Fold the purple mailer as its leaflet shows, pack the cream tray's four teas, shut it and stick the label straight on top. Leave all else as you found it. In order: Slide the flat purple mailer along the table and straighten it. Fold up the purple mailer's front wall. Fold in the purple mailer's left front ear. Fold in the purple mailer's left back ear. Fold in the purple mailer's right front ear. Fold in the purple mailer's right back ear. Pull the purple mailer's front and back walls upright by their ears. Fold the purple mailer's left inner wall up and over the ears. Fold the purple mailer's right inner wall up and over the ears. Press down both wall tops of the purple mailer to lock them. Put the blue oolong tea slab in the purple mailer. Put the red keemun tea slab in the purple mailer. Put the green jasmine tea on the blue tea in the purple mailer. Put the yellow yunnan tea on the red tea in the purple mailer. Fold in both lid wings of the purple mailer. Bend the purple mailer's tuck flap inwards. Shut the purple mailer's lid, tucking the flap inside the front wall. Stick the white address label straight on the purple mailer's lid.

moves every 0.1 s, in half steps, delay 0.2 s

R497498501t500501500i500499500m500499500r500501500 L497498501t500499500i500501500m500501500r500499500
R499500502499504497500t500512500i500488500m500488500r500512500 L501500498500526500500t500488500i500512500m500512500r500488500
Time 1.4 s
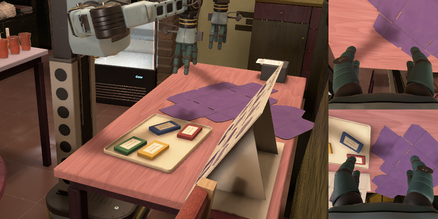C523 R523598585500600500529500596112t519434631i519566631m481566631r481434631e462554540 L561598672500600500471500404112t519566631i519434631m481434631r481566631e528555741

R502504504496510495500 L505502493500564500500
R505512506494516491500t500511500i500489500m500489500r500511500 L513508485500600500500t500489500i500511500m500511500r500489500
R512518508494518491500t500503500i500495501m500495501r500505501 L522514476500616500500t500497500i500506501m500506501r500494501
R516526511494518491500t500517501i500474501m500474501r500526501 L531520466500622500500t500483501i500526501m500526501r500474501e516508455
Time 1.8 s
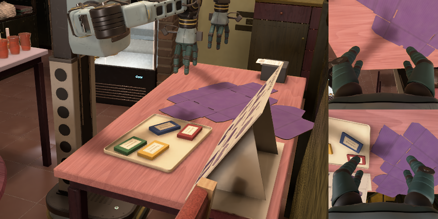C523 R523599586502600499532500595095t519445631i519556632m481556632r481444632e462554540 L562598672500600500452500413096t519555631i519444631m481444631r481556631e529555740

R523532513494518491500t500506501i500491501m500491501r500509501 L537524460500622500500t500493501i500510501m500510501r500490501e518504447
R527538517492518490500t500519500i500472498m500472498r500528498 L542526454498622499500t500481500i500528498m500528498r500472498
R531542519494518488500t500493499i500510498m500510498r500490498 L543528452498622499500t500507499i500490498m500490498r500510498
R531546522494518488500 L544532450498624499500
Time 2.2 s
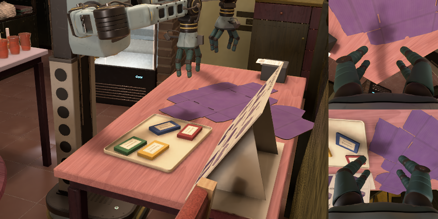C523 R527604587507600495542502591068t519456633i519540633m481540633r481460633e464554541 L568602666499600501406499466068t519544632i519460633m481460633r481540633e531557733

R533550523495518489500 L543534452498624499500
R536552522494520491500t500495499i500509499m500509499r500491499 L542536454500622493500e509514438
R536552522494520491500 L540538457502622487500e505512447
R536550522492518490500e539512527 L540542457500620478500i500498500m500498500r500502500e503512461
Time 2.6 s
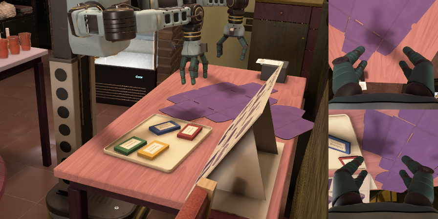C523 R533612591512599490552502585082t519450632i519548632m481548632r481452632e469556543 L576608657499600500407499538082t519550632i519452631m481452631r481548631e534560722

R536548522494518488500e538512529 L541548455501620474500
R534546521494518488500 L543554452499620473500
R532546520494518488500 L543560452501620471500
R528540519494518488500 L542560454501620471500
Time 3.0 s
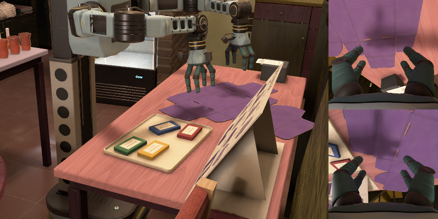C523 R539621594516598484562503579085t519449631i519550631m481550631r481450631e476559548 L583615650510599498455506589086t519551631i519449631m481449631r481551631e535562715

R523534516494518488500 L538558459501620471500
R518526513494518488500 L533548467499620473500e498528496
R512520511495518489500e520506521 L524538475498620472500
R507512507496516492500e514506515 L516524484498602474500
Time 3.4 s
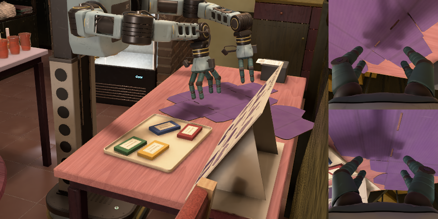C523 R545628597519596479570502571085t519449631i519550631m481550631r481450631e482561553 L591626641520597487526507596086t519551631i519449631m481449631r481551631e535568711

R504504505496512495500e513500514 L507510493498572482500e499516512
L501504498500540490500
hold
R498498499
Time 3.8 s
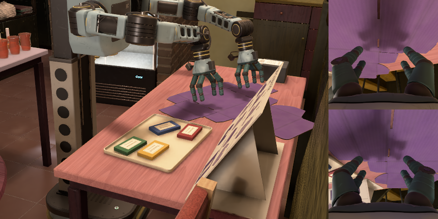C523 R546630598521594474576500565085t519449631i519550631m481550631r481450631e485562556 L594630638522594475574501567086t519551631i519449631m481449631r481551631e535570712

hold
hold
hold
hold
hold
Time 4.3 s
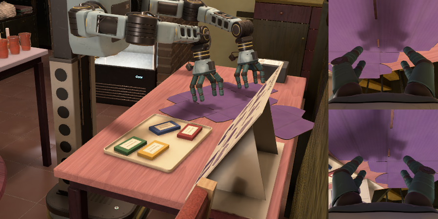C523 R546630598521594474577500564085t519449631i519550631m481550631r481450631e485563556 L594630638522594474577500564086t519551631i519449631m481449631r481551631e535572713

L496498502
R496498502 L496496502
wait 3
R499522497505500503500 L498522499505500503500
R501546496510500507500 L499544497512500508500
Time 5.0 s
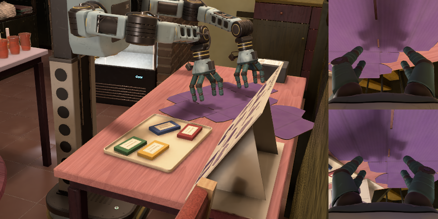C523 R546630598521594474577500564085t519449631i519550631m481550631r481450631e485562556 L594630638522594474577500564086t519551631i519449631m481449631r481551631e535571713

R501556496512500508500 L499556497512500511500
R501550496510500507500 L499548497
R498534499 L497534501505500503500
R497522501 L498522503
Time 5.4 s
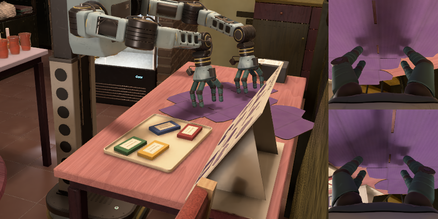C523 R546637598518596479577500564085t519449631i519550631m481550631r481450631e485566556 L594637638517596479577500564086t519551631i519449631m481449631r481551631e534574708

R495512504502496501500 L494512505502496501500
R494512505502492504500 L493512507503492502500
R492512509504490505500 L488512514505490503500
R488512511504490505500 L481512521505490503500t501499500
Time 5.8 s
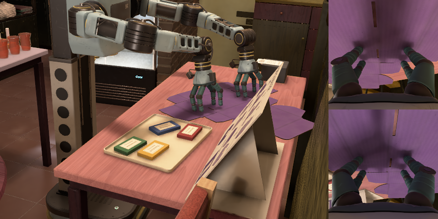C523 R546640598517597481576500565086t518449631i519551631m481550631r481450631e485568556 L594640638517597480576500565086t518552631i519449631m481449631r481551631e534576705

R481512516504490505500 L473512528504490505500
R476512520504490505500 L467512533504490505500
R472512522504490505500 L461512539505492506500t501498500
R470510526504490505500t502500501i500496501 L456512542505492506500e501494552
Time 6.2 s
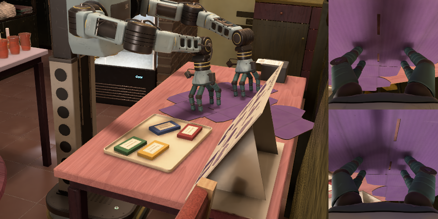C523 R545640599515598484572500569089t518449631i519553631m481550631r481450631e484568555 L591640641515597484572500569089t518553631i519448631m481449631r481551631e534575708

R466510528504490505500 L451512546504490505500t501497501
R465510529504490505500t502501501i500495501 L449510550504490505500i500503501
R464510531504490505500m500499500r500501500e500502500 L445510552504490505500t502497501
R464510531504490505500t500506501i500490502m500493501r500507501e500500500 L445510552505490506500t502496501i500504501
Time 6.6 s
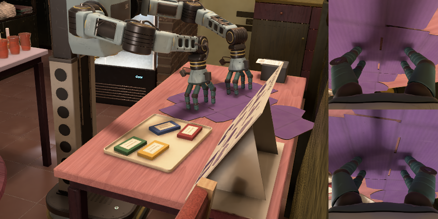C523 R540640603513598488568500573091t518447631i519554631m481550631r481450631e483569555 L584640647514598487568500573090t518552631i519447631m481449631r481551631e534574716

R460510533503490507500t500507501i500489502m500491501r500509501e502498501 L442512552504490508500
R458510532502492504500 L442510552503490507500i500505501
R458510532502492504500 L440510551504490505500
R459510530503490507500i500490501 L439510550504490505500i500505501
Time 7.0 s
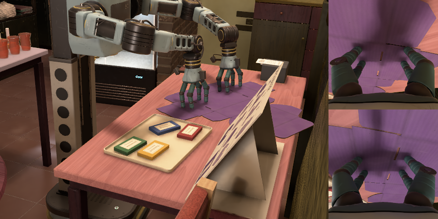C523 R534640608512599491564500577088t517448631i519552631m481545632r481455632e483568554 L575640655512599490564500577088t519551631i519447631m481449631r481551631e533573726

R461510529503490507500 L441510547505490506500
R460510526503490507500i500492501m500500499r500500499 L442510545505490506500i500505501e486496541
R461510524502492504500t501503500i500495501m500503500r500497500 L443510541505490506500i500505501e487494537
R462510523502492504500t502501500i500497501m500504500r500496500 L445510537504490505500t501497500
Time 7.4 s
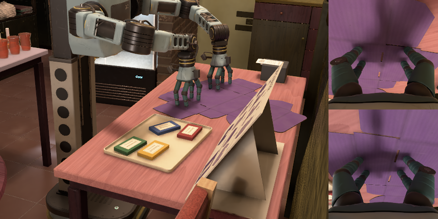C523 R528640613509599494559500581084t517449632i519550631m481542632r481458632e483568554 L566640663510599493560500580088t519551631i519448631m481449631r481551631e531573736

R464510521502492504500i500498501m500505500r500495500 L444510534504490505500i500506501
R464510521501492506500t502499500i500499500m500504499r500496499 L444510532502490504500
R462510520499492504500i500500501m500504499r500496499 L441510532502488504500
R459510520501492503500t501499500i500501500 L439510535502488504500
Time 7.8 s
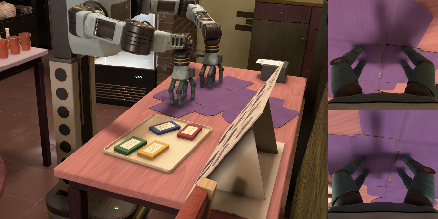C523 R523641616507600496554499584083t517450631i519549631m481545632r481455632e483569554 L557641669507600495555500583087t519551631i519448631m481449631r481551631e528572742

R458510522501492503500m500502500r500498500 L436510536502490504500
R456510521501492503500t501500500i500499500 L434510535502490504500t501496501
R456510521501490503500 L433510534502490504500
R456510521501490503500t501500500i500497500m500499500r500501500 L433510534502490504500
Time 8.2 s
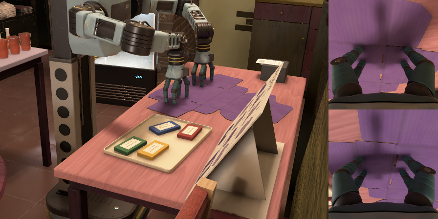C523 R517641620506600497550500587084t518450631i519551631m481549631r481451631e483569554 L548641674506600496550500586086t519551631i519449631m481449631r481551631e525572748

R457510519501490503500 L432510535502490504500
R457510519501492503500 L433510534502490504500i500503501e478496531
R457508519501492503500 L434510532501490503500
R457508519501492503500 L437510532501490503500
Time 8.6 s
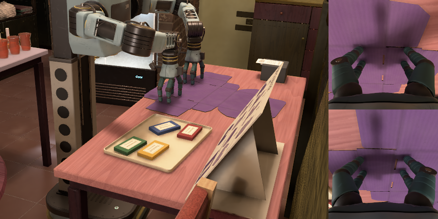C523 R511641623504600498545500589084t518451631i519551630m481548631r481452631e483570554 L537641679505600497546500589085t518551631i519450631m481449631r481551631e521572754

R461508517501492503500i500498501 L440510531502490504500t502497501
R464508517501492503500 L442510528502490504500i500503501
R468508514501492503500 L446510526502490504500
R469508513501492503500e505498506 L452510523502490504500
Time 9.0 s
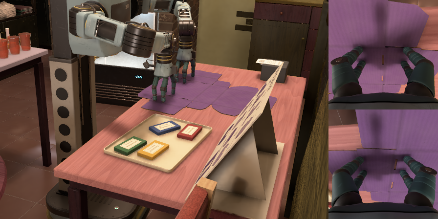C523 R505641626503600499540500592084t518451631i519551630m481548631r481452631e483571555 L528641684504600498541500591085t518550631i519449631m481449631r481551631e518571759

R472508512501494503500e505498506 L458510522501490506500t502498500
R476508510501494503500 L463510518501490503500t502499500
R480508508501494506500 L471510514501490503500
R484508506501492506500 L479510510501490503500t502500500
